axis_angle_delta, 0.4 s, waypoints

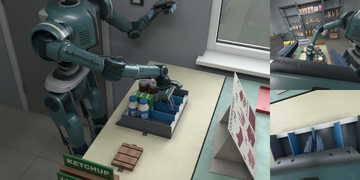R 547 0 69, 34 0 -94, 0 -100 0, 11. L 389 249 433, 6 -100 -7, -93 -3 -36, 110. Base. Camera 881 -1291 1152, -31 74 -59, 93 37 -1

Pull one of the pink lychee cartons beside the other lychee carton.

right position: -0.2 0.3 4.7; rotation: 0.63 -0.56 -0.54 0.1; gripper: 5.1
